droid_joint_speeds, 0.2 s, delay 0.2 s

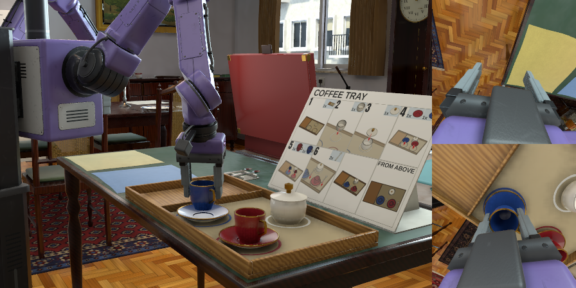R joints 159 27 -92 128 63 -53 -151, 80 -552 68, 18 10 -98, 50 -87 0, 56. L joints 158 -10 -11 113 34 -56 -20, 460 280 154, 0 0 -100, -26 -97 0, 94. Torso joints 693. Base. Camera -695 -1225 342, 76 63 -17, 64 -77 0

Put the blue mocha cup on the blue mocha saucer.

[0.00, 0.06, 0.02, -0.02, 0.01, 0.05, -0.03, 0.51, 0.00, 0.00, 0.00, 0.00, 0.00, 0.00, 0.00, 0.00, 0.000, 0.000, 0.000, 0.00]
